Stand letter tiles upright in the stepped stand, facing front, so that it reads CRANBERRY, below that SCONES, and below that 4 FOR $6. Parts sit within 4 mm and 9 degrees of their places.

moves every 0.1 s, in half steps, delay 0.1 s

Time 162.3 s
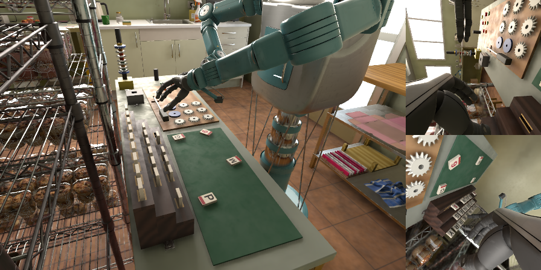C532 R484574474406508466535508407035t515521625i521571625m504572626e512525572 L474581428438577486541518411051t515487625i521420626m504420625e551512362

L556532527513488466500
L559536530515486467500
L561542534514484469500
L562544537511482470500
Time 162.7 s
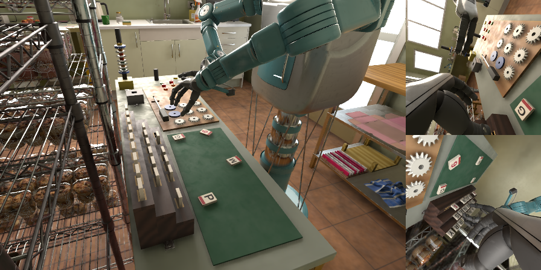C532 R484574474406508466535508407035t515521625i521571625m504572626e512525572 L486588433456589489552516416051t515487625i521420626m504420625e549511364

L559546537511478470500e488524519
L556550536512476472500e490534520
L551550533513476475500
L543548529512474477500
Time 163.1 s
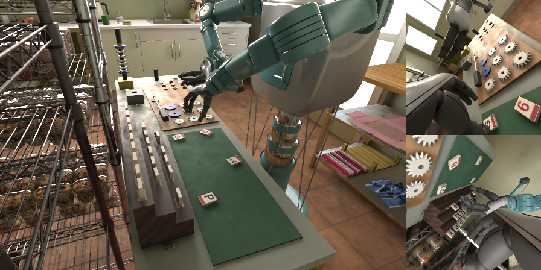C532 R484574474406508466535508407035t515521625i521571625m504572626e512525572 L501600442480598493570509429051t515486625i521420626m504420625e548519367

L534546522512472477500
L525544517513472480500
L515536510510476485500
L507526504508482488500
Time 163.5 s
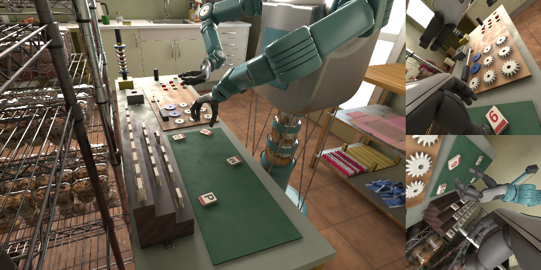C532 R484574474406508466535508407035t515521625i521571625m504572626e512525572 L507609446496600499583503445051t515486625i521420626m504420625e549529370

L502514501505490494500
hold
hold
hold
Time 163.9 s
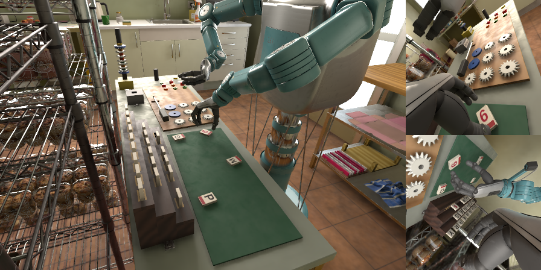C532 R484574474406508466535508407035t515521625i521571625m504572626e512525572 L507611446498600501586502449051t515486625i521420626m504420625e549530370

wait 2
L505480491504498497500t500494500i500505500m500505500
L509458482506496497500e507466472
L518444464508494497500t500494500i500506500
L524444449509492500500t500495500i500505500m500505501
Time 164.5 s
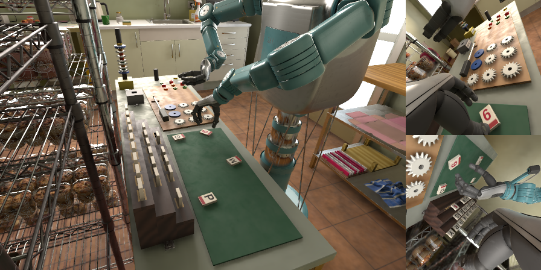C532 R484574474406508465535508407035t515521625i521571625m504572626e512525572 L509605443500600504587502450043t515482625i521425626m504424625e552525364

L521456450507490504500t500498499i500503499m500501500
L514470464505492507500t500496499i500503499m500502500
L506486483502496505500t500499500i500501500
L500496496t500497500i500502500m500502500
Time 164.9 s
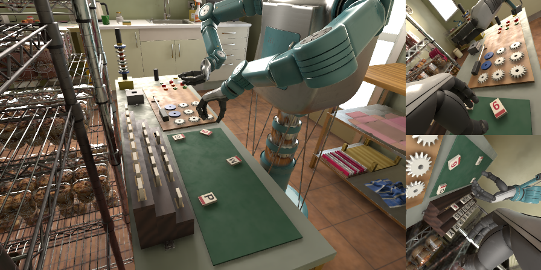C532 R484574474406508465535508407035t515521625i521571625m504572626e512525572 L513597434496600509589508456035t515478624i521429625m504427625e560523356

Li500502500
Lt500501500i500499500
B500500501
B503497510
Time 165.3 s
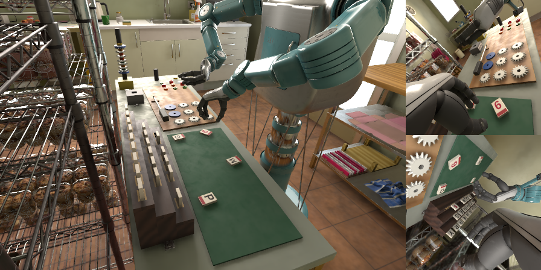C532 R484574474406508465535508407035t515521625i521571625m504572626e511525572 L512597434496600509589508456033t515477624i521429625m504428625e560523356

B507491527
B511484544
B514480556
B515479559
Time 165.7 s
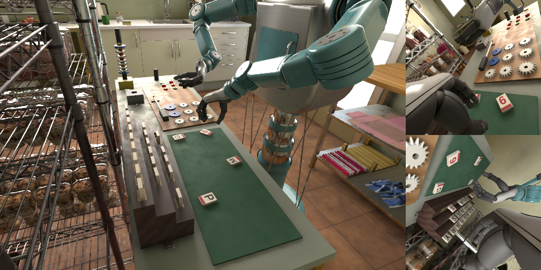C532 R478574464411508454546508412035t515521625i521571625m504572626e494525565 L512597428495600508594508467034t515478624i521429625m504428625e568523356

B514481555
B511485544
B507491528
hold
